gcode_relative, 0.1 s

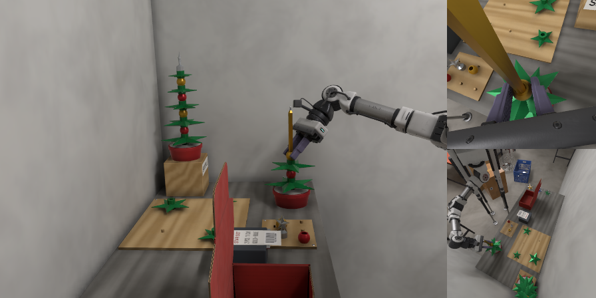R 827 -118 154, 22 67 -71, 95 -31 0, 29. Base. Camera -64 919 512, 74 -63 -24, -66 -75 -4

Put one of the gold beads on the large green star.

G91 G1 X0.0 Y0.0 Z0.0 A0.0 B0.0 C0.0 S44.0
